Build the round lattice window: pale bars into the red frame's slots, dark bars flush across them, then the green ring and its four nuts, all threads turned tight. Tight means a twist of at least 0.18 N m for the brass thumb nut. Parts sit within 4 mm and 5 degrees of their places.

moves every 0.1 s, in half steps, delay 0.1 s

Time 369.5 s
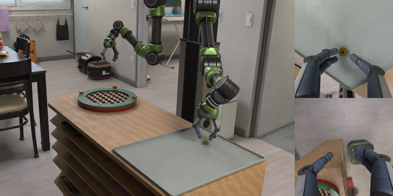C519 R436640861500600500583501555054t500464646i512535646m488535647e516628834 L566661604500600500403500523029t500524645i512477646m488478646e580606686

hold
L501498502
hold
hold
hold
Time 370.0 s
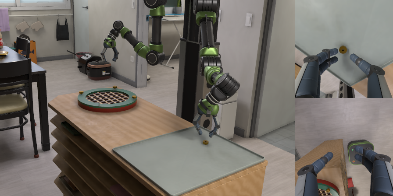C519 R436640861500600500583501555054t500464646i512535646m488535647e516628834 L566660604500600500403500523029t500524645i512477646m488478646e580606686

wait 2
L501516502
L501534502
L501544502
L501542502
L501532502
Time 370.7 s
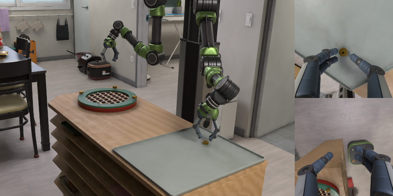C519 R436640861500600500583501555054t500464646i512535646m488535647e516628834 L566666604500600500403500523029t500524645i512477646m488478646e580606686

L500522503
L500512503
hold
hold
hold
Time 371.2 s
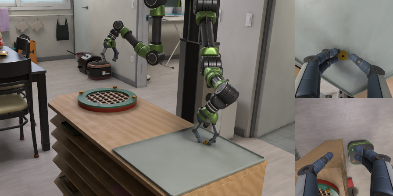C519 R436640861500600500583501555054t500464646i512535646m488535647e516628834 L566670604500600500403500523028t500523645i512478646m488478646e580605686

hold
Lt500496500i500504500m500504500
L501500502
Li500504500m500504500
L501496502t500496500i500504500m500504500
L501474502t500496500i500504500m500504500
L497450505t500496499i500503499m500503499
L483430517t500488496i500509497m500509497
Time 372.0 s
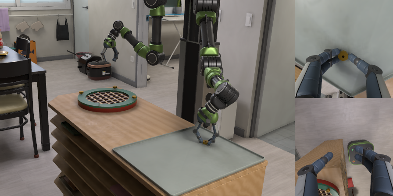C519 R436640861500600500583501555054t500464646i512535646m488535647e516628834 L566667604500600500403500523019t500519645i512482647m488483647e580606686

L458424534500502500500t500482491i500514494m500514494
L422430559500506500500t500484493i500512495m500512495
L390440583500508500500i500514495m500513495
L365456601502508499500t500487495
L356468608502508499500
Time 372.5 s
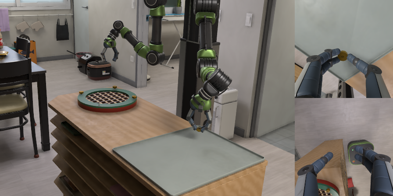C519 R436640861500600500583500555054t500464646i512535646m488535647e516628834 L551654615500600499404501527015t500516644i512483646m488484646e574613696

L352480609502508499500
L352488609500508500500
L352492609500508500500
L353494611500510500500
L353494611500510500500
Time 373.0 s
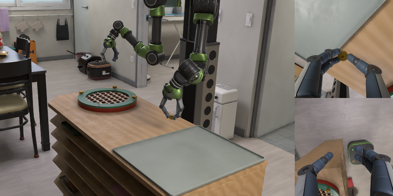C519 R436640861500600500583500555054t500464646i512535646m488535647e516628834 L521652637502600499405502532015t500516644i512483646m488484646e564619710

L353494611500510500500
L352494609500508500500
L352492609500508500500t500488496i500513496m500512496
L352494609500508500500
L353494611500508500500
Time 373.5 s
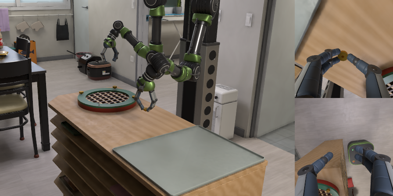C519 R436640861500600500583500555054t500464646i512535646m488535647e516628834 L491651658503600499408503538015t500517644i512484646m488484646e556621718

L352494609500508500500i500512496m500511496
L352494609500508500500t500488495i500511496m500510496
L352492609500510500500t500488496i500510496m500509497
L352492609500510500500t500489496
L353492608498510501500
